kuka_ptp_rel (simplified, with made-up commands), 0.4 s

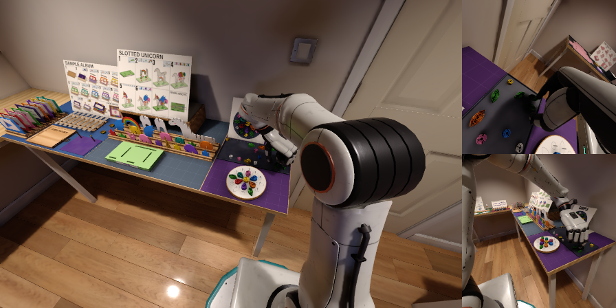R joints -26 19 98 -64 100 95, 565 100 46, 0 0 -100, -1 -100 0, 26, tips 21 34 176, 22 99 178, 8 62 106, -14 57 94, -31 55 84. Torso joints 324. Camera 20 177 611, 68 17 -71, 25 -97 0

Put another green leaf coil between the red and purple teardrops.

PTP_REL {A1 -0.53, A2 -0.91, A3 1.44, A4 0.27, A5 -0.25, A6 0.80}
GRIP(22.6)
SET_thumb({thumb_x -0.1, thumb_y 3.1, thumb_z 0.0})
SET_index({index_x -0.3, index_y -2.4, index_z 0.1})
